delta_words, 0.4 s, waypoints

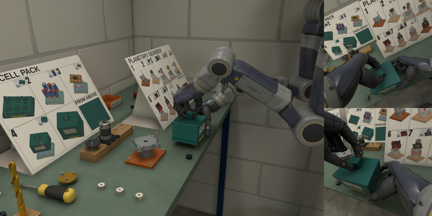R 107 419 902, -28 72 -63, -92 -1 40, 56, tips 19 -2 125, 17 93 126, 6 45 62, -10 43 56, -22 41 51. L 86 335 853, 12 95 27, 91 0 -42, 16, tips 16 -30 124, 24 -61 125, 8 -61 126, -10 -42 56, -22 -42 51. Base. Camera 439, 0 34 94, 100 1 0

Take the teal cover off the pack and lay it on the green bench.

R right 2 down 6 away 3 tipright 1 close 15t496526501i499476500m500500500r500500500l500500500 L left 2 up 10 near 2 tipaway 0 close 15t502472489i498514495m498516492r500500500l500500500
